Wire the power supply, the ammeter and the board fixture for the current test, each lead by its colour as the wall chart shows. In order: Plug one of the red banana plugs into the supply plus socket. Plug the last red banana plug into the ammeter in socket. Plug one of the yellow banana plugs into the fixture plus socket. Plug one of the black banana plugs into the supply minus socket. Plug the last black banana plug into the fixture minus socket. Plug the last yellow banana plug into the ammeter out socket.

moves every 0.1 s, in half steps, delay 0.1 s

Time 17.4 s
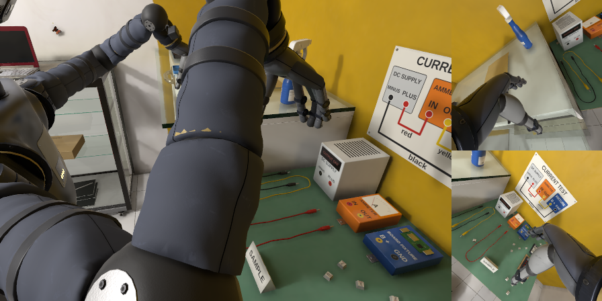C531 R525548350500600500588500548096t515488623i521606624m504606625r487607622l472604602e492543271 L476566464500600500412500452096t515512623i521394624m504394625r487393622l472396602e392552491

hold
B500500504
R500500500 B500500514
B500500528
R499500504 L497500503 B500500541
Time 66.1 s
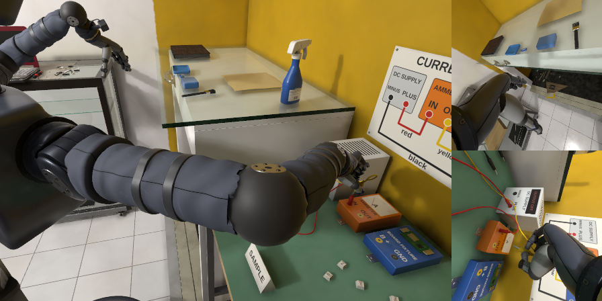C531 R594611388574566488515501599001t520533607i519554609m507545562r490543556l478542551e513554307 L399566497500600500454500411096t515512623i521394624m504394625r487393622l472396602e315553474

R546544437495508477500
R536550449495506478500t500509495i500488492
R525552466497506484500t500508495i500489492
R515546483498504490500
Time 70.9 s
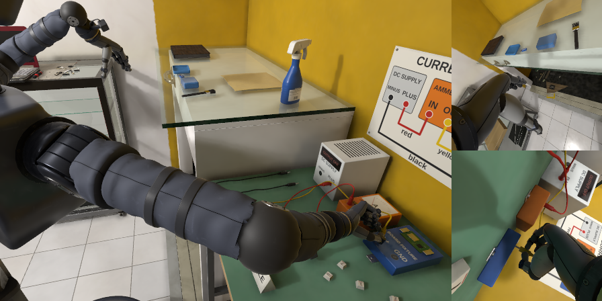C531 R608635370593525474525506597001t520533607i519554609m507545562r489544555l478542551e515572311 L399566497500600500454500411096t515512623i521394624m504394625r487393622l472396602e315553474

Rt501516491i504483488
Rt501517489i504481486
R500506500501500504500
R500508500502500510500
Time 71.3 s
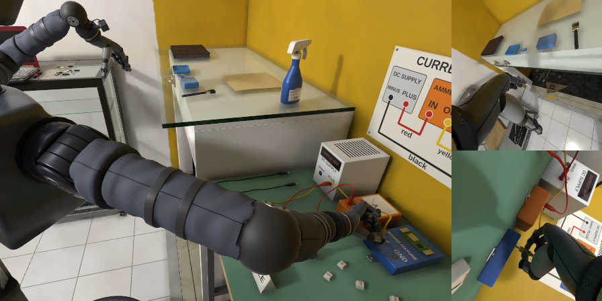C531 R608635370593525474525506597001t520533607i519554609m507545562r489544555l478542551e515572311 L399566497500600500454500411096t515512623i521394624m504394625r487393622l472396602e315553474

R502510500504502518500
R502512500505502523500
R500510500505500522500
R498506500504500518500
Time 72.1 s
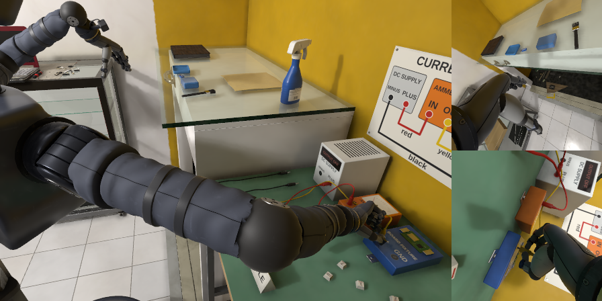C531 R609637370587543474526506596001t519533607i519554610m507545562r489544555l478542551e515570310 L399566497500600500454500411096t515512623i521394624m504394625r487393622l472396602e315553474

R496512501502500502500t502518489i505480485
R496518499504500501500
R494522499504498501500i505480484
R496524499504498501500
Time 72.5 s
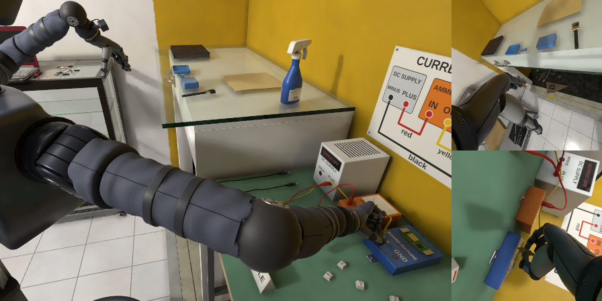C531 R609637370587543475526504597001t519534607i519554610m507545562r489544555l478542551e515570310 L399566497500600500454500411096t515512623i521394624m504394625r487393622l472396602e315553474

R498522498
hold
R498520498
hold
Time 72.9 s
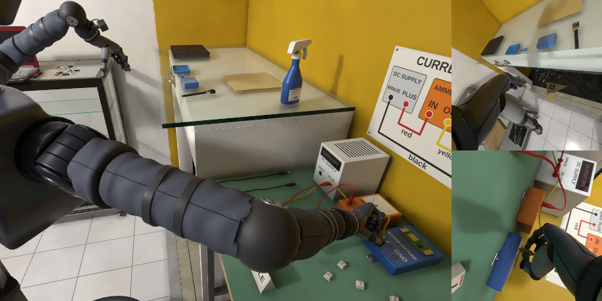C531 R608638370587543476525502597001t518534607i519554610m507545562r489544555l478542551e515570310 L398566497500600500454500411096t515512623i521394624m504394625r487393622l472396602e315553474

hold
hold
R498506498498500500500
R498500498
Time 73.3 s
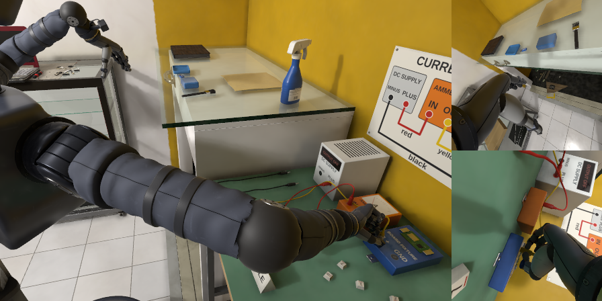C531 R608639370587543476525502597001t518534607i519554610m507545562r489544555l478542551e515571310 L399566497500600500454500411096t515512623i521394624m504394625r487393622l472396602e315553474

R498498498
R498494498
hold
hold
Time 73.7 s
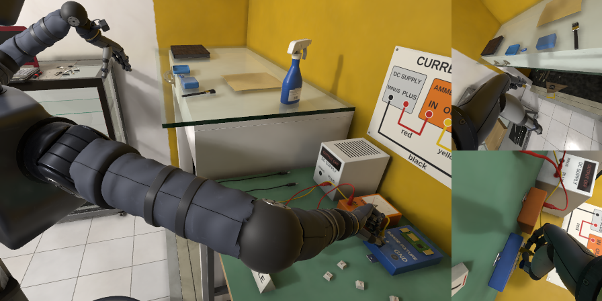C531 R608639370587543476525503597001t518534607i519554610m507545562r489544555l478542551e515570310 L399566497500600500454500411096t515512623i521394624m504394625r487393622l472396602e315553474

hold
R498498498
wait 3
Rt502512494i503487491
Rt500502499i500497499
Rt500499500i500501500
Rt500497500i500503500
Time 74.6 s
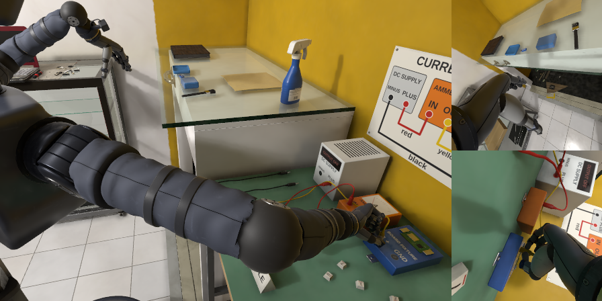C531 R608638370587543476525503597001t519533607i518554610m507545562r489544555l478542551e515570310 L399566497500600500454500411096t515512623i521394624m504394625r487393622l472396602e315553474

Rt500496500i500504500
Rt500494500i499508499m500499502r500499501l500499501
Rt499495500i499510498m500499506r501497503l501498505
Rt499500499i499506498m499500507r500498506l500499503
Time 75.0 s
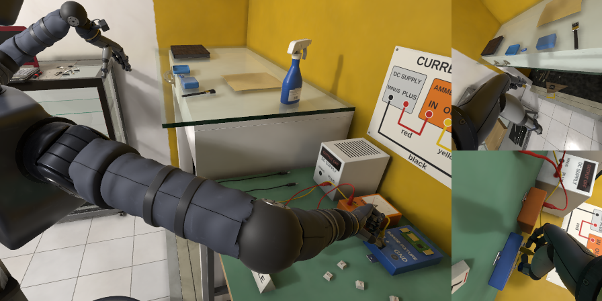C531 R608638369587543476525503597010t519528607i518562609m507544564r490543556l478542551e515570310 L399566497500600500453500411096t515512623i521394624m504394625r487393622l472396602e315553474

Rm499500506r500499504l501498505
Rm500500505r500501505l500500503
Ri500499500m500499504r500499505
Rm500500502r500499503l500500502
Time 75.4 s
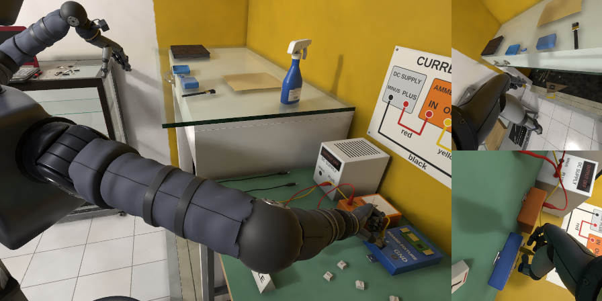C531 R608638369587543476525503597011t518528606i517566608m506544572r490541563l478540557e515570310 L399566497500600500454500411096t515512623i521394624m504394625r487393622l472396602e315553474

Rm500500502r500500502
Rr500500501
Rl501500501
hold
Rl501499501
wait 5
R500500502e498504498
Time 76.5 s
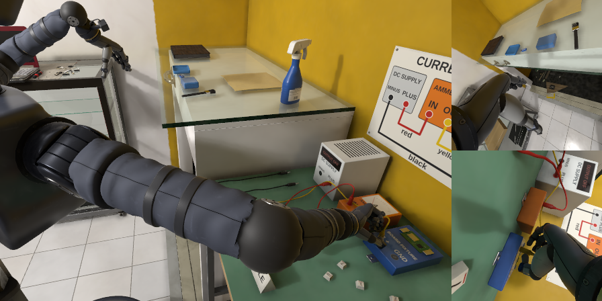C531 R608638369587543476525503597010t518529606i517565608m506544574r490540566l479539560e515570310 L399566497500600500454500411096t515512623i521394624m504394625r487393622l472396602e315553474

hold
hold
hold
hold
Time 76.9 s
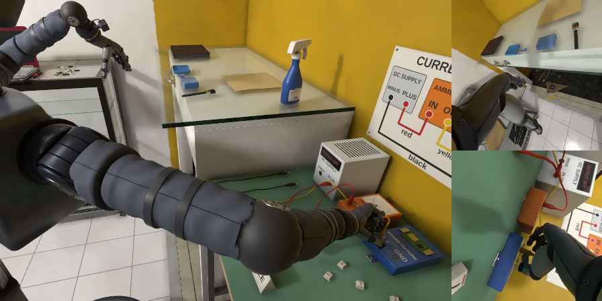C531 R608638370587543476525503597010t518529606i517565608m506544574r490540566l479539560e515570310 L399566497500600500454500411096t515512623i521394624m504394625r487393622l472396602e315553474

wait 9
Re491526486
Re455628452 Le498496500
Re410720460
Re401726466
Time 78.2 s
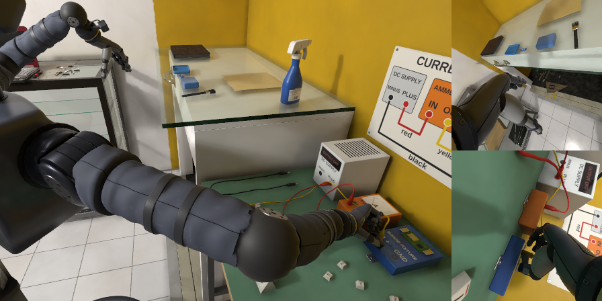C531 R608639372587543477524503597012t518526609i518564608m506544574r490540566l479539560e515574309 L399566497500600500453500412096t515512623i521394624m504394625r487393622l472396602e315554474

R510500453t498512492i500502500 L500508508
R521502436498508498500t498510492 L499508515
R517502435t500502498
R503498469 L502494491
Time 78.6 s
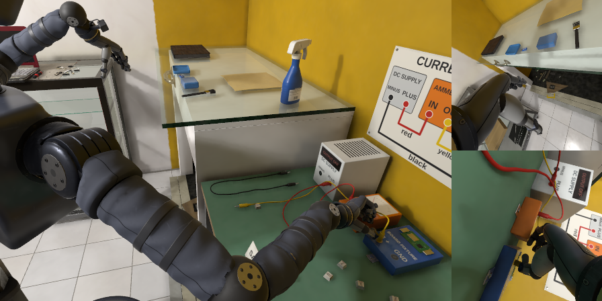C531 R608638374587544477524503597009t517530605i518566608m506544574r490540566l479539560e505600307 L398566498500600499454499411096t515512623i521394624m504394625r487393622l472396602e314552473

R496486489t500497502 L507494492
R484478501t499497502i500499500 L506500501
R473470516
R464464524500498500500 L497502503
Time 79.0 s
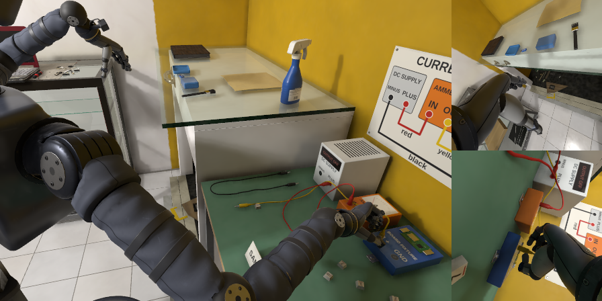C531 R607637369587544477525502597010t518530605i518566608m506544574r490540566l479539560e502601303 L399565497500600500454500411096t515512623i521394624m504394625r487393622l472396602e315552473

R456462540500494502500
R449466556501488506500 L497498497
R444476573502484508500
R441486588502482510500
